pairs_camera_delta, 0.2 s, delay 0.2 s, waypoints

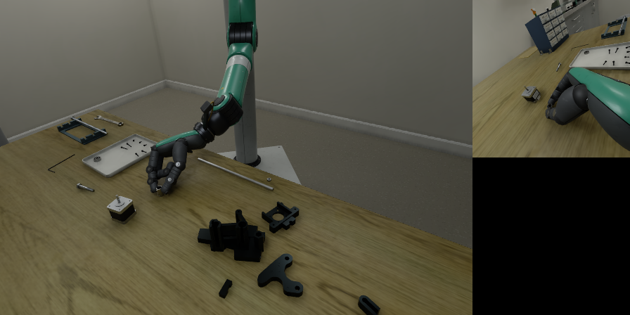R -190 72 736, -17 92 -35, -95 -6 31, 0, tips 21 44 153, 24 74 155, 9 54 84. Camera 467, -7 -84 -54

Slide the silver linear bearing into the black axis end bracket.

position x=-2 y=-34 z=-23 rotation rx=+0.2 ry=+0.1 rz=+0.0 thumb thumb_x=+1 thumb_y=+11 thumb_z=-4 index index_x=+2 index_y=-11 index_z=-3 middle middle_x=+0 middle_y=+0 middle_z=-4
